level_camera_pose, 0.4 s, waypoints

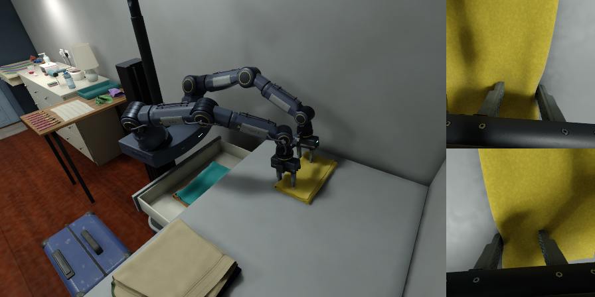R 216 733 757, 11 99 -9, 75 -14 -64, 53. L 336 732 904, 11 99 -10, -75 15 64, 48. Base. Camera 1600, -4 58 81, 100 8 0
R554683439511599491575486436053 L584683476511599490425515564048 B500500500

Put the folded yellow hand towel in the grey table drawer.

R555684438516598487574479436039 L585683475516598486426521563035
